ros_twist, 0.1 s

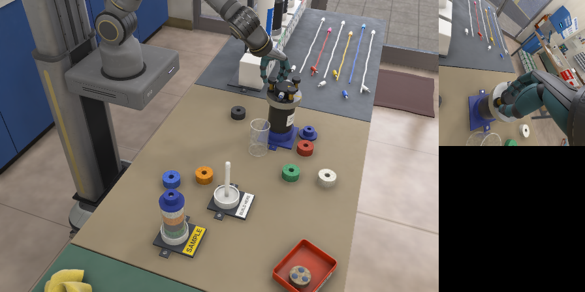R 564 7 202, 0 -2 -100, 75 66 -1, 31, tips 13 17 104, 18 62 105, 3 61 105. Base. Camera 783 -994 830, -27 70 -66, 93 37 1

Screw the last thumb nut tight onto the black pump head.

twist: {linear: {x: 0.000, y: 0.004, z: -0.002}, angular: {x: 0.02, y: -0.01, z: 1.93}}
gripper: {position: 0.032}
thumb: {thumb_x: 0.000, thumb_y: 0.000, thumb_z: 0.000}
index: {index_x: 0.000, index_y: 0.000, index_z: 0.000}
middle: {middle_x: 0.000, middle_y: 0.000, middle_z: 0.000}
cmd_vel: {linear: {x: 0.000, y: 0.000}, angular: {z: 0.00}}
